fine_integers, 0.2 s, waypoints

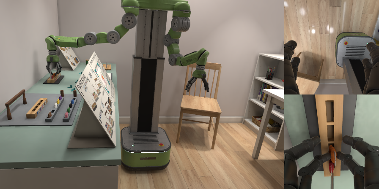R 10 -783 60, 1 0 -100, -1 100 0, 40, tips 18 -28 146, 18 28 146, -18 15 148, -18 -8 145. L 352 294 53, 0 0 -100, 0 -100 0, 126, tips 18 74 147, 18 -74 147, -18 -74 147, -18 74 147. Base. Camera 1753 -322 502, -93 14 -33, 13 99 6
981,-78313,6043,-91,31317,-35,4036,1842,-2820,14627,1842,2816,14649,-1842,1546,14840,-1842,-807,14538,35192,29434,5284,-31403,11,5,12610,1842,7401,14657,1842,-7409,14653,-1842,-7409,14653,-1842,7408,14653,0,0,0

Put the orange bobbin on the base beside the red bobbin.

1002,-78476,6980,-55,31370,-19,4021,1842,-2812,14628,1842,2852,14648,-1842,-254,14140,-1842,30,14246,35172,29271,5367,-31390,11,18,12610,1842,7402,14656,1842,-7410,14652,-1842,-7410,14652,-1842,7410,14652,12,-7,-1
